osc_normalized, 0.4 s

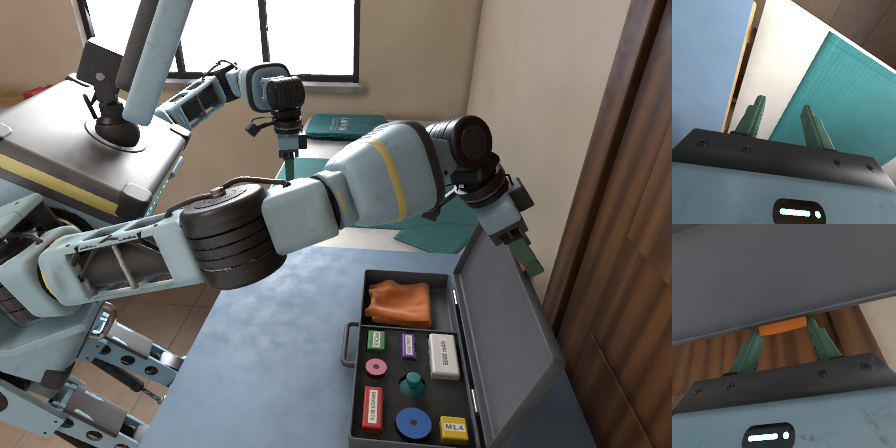R 782 -248 230, 60 -9 -80, 18 98 2, 60. L 421 268 138, -1 1 -100, -3 100 1, 50. Base. Camera 458 -780 603, 6 86 -50, 100 -8 0

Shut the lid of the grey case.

[-0.199, 0.037, 0.043, -0.013, -0.033, 0.001, -0.05, 0.000, 0.000, 0.000, 0.000, 0.000, 0.000, 0.09, 0.000, 0.000, 0.000]
